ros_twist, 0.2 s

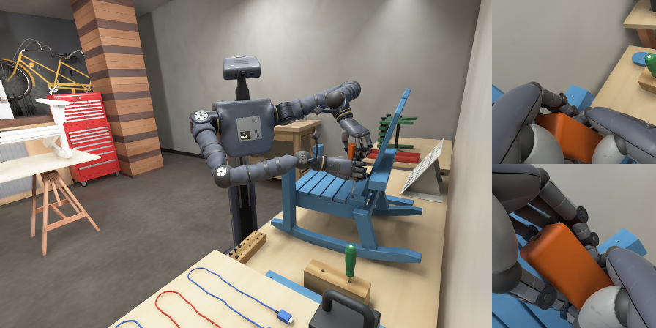R 548 287 354, -12 96 -24, 99 12 0, 0, tips 22 43 120, 23 59 119, 3 57 126, -13 82 121, -28 83 109. L 553 240 400, 1 1 -100, -100 -8 -1, 36, tips 2 -22 123, 23 -69 125, 7 -77 126, -13 -75 122, -27 -69 109. Base. Camera 1236 -391 664, -91 29 -30, 33 94 -7

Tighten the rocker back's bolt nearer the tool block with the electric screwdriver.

right_twist: {linear: {x: 0.000, y: 0.000, z: 0.000}, angular: {x: 0.00, y: 0.00, z: 0.00}}
right_gripper: {position: 0.000}
right_thumb: {thumb_x: 0.000, thumb_y: 0.000, thumb_z: 0.000}
right_index: {index_x: 0.000, index_y: 0.000, index_z: 0.000}
right_middle: {middle_x: 0.000, middle_y: 0.000, middle_z: 0.000}
right_ring: {ring_x: 0.000, ring_y: 0.000, ring_z: 0.000}
right_little: {little_x: 0.000, little_y: 0.000, little_z: 0.000}
left_twist: {linear: {x: 0.000, y: 0.000, z: 0.000}, angular: {x: 0.00, y: 0.00, z: 0.00}}
left_gripper: {position: 0.021}
left_thumb: {thumb_x: 0.002, thumb_y: 0.007, thumb_z: 0.002}
left_index: {index_x: 0.002, index_y: -0.007, index_z: 0.002}
left_middle: {middle_x: 0.000, middle_y: 0.000, middle_z: 0.000}
left_ring: {ring_x: 0.000, ring_y: 0.000, ring_z: 0.000}
left_little: {little_x: 0.000, little_y: 0.000, little_z: 0.000}
cmd_vel: {linear: {x: 0.000, y: 0.000}, angular: {z: 0.00}}
